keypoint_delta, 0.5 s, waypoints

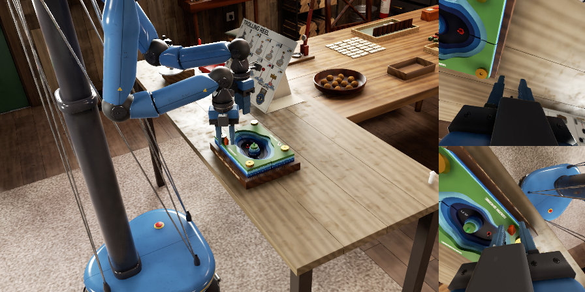R -39 751 1194, 0 100 0, -100 0 8, 31. L 26 728 1367, 1 100 0, -54 0 84, 32. Base. Camera 830, -4 54 84, 100 8 0

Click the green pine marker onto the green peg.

R497471501500501501500501500 L500500500 B500500500
